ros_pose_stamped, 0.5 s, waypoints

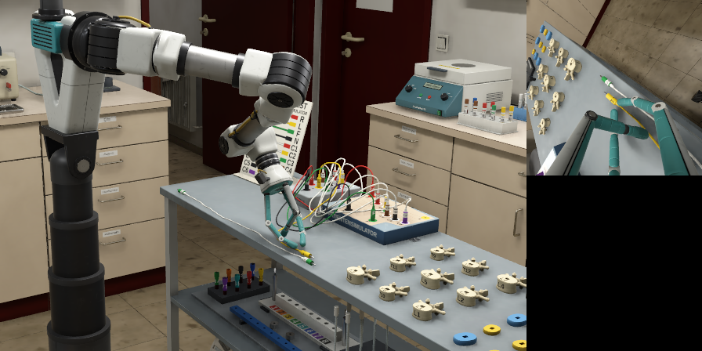R 417 -395 29, -1 -61 -79, 1 79 -61, 40, tips 0 53 154, 12 7 199, -11 7 199. Base. Camera -838 -1829 763, 60 75 -28, 79 -62 2
pose: {position: {x: 0.4175, y: -0.3950, z: 0.0287}, orientation: {x: -0.004, y: -0.946, z: 0.325, w: 0.004}}
gripper: {position: 0.0403}
thumb: {thumb_x: 0.0000, thumb_y: 0.0532, thumb_z: 0.1540}
index: {index_x: 0.0115, index_y: 0.0067, index_z: 0.1993}
middle: {middle_x: -0.0114, middle_y: 0.0065, middle_z: 0.1992}
base: {forward: 0.0000, left: 0.0000, turn_left: 0.000}

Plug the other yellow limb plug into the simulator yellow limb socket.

pose: {position: {x: 0.4175, y: -0.4039, z: 0.0127}, orientation: {x: -0.007, y: -0.945, z: 0.328, w: 0.004}}
gripper: {position: 0.0401}
thumb: {thumb_x: 0.0000, thumb_y: 0.0531, thumb_z: 0.1541}
index: {index_x: 0.0116, index_y: 0.0067, index_z: 0.1985}
middle: {middle_x: -0.0115, middle_y: 0.0071, middle_z: 0.1988}
base: {forward: 0.0000, left: 0.0004, turn_left: 0.000}
